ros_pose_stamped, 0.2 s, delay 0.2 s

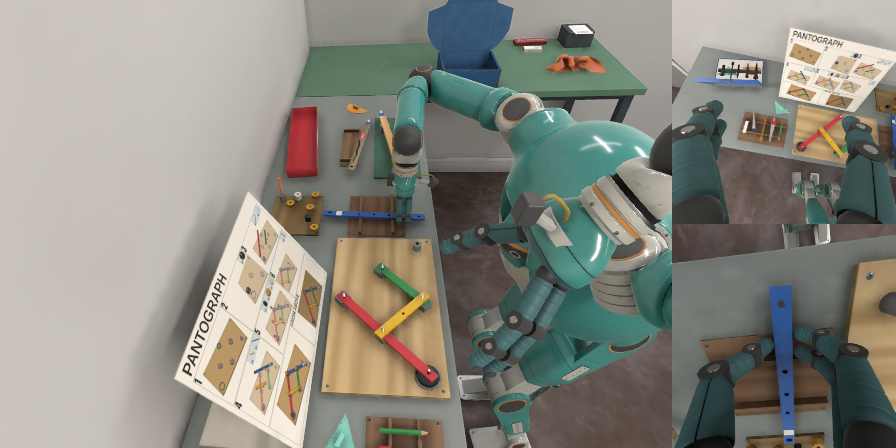R 350 -215 28, 0 0 -100, 15 99 0, 23, tips 0 -20 145, 12 19 147, -12 19 146. L 378 376 435, 68 -2 -74, 3 -100 6, 126, tips 0 75 145, 12 -74 147, -12 -74 147. Base. Camera 505 652 809, 3 -73 -68, -100 2 -6
right_pose: {position: {x: 0.3498, y: -0.2145, z: 0.0281}, orientation: {x: -0.074, y: -0.997, z: -0.002, w: 0.002}}
right_gripper: {position: 0.0226}
right_thumb: {thumb_x: 0.0000, thumb_y: -0.0205, thumb_z: 0.1449}
right_index: {index_x: 0.0115, index_y: 0.0194, index_z: 0.1467}
right_middle: {middle_x: -0.0115, middle_y: 0.0191, middle_z: 0.1464}
left_pose: {position: {x: 0.3784, y: 0.3760, z: 0.4345}, orientation: {x: 0.931, y: 0.026, z: 0.363, w: 0.021}}
left_gripper: {position: 0.1261}
left_thumb: {thumb_x: 0.0000, thumb_y: 0.0751, thumb_z: 0.1454}
left_index: {index_x: 0.0115, index_y: -0.0741, index_z: 0.1465}
left_middle: {middle_x: -0.0115, middle_y: -0.0741, middle_z: 0.1465}
base: {forward: 0.0000, left: 0.0000, turn_left: 0.000}

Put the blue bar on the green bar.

right_pose: {position: {x: 0.3499, y: -0.2146, z: 0.0284}, orientation: {x: -0.075, y: -0.997, z: -0.002, w: 0.002}}
right_gripper: {position: 0.0154}
right_thumb: {thumb_x: 0.0000, thumb_y: -0.0186, thumb_z: 0.1452}
right_index: {index_x: 0.0115, index_y: 0.0139, index_z: 0.1469}
right_middle: {middle_x: -0.0115, middle_y: 0.0138, middle_z: 0.1464}
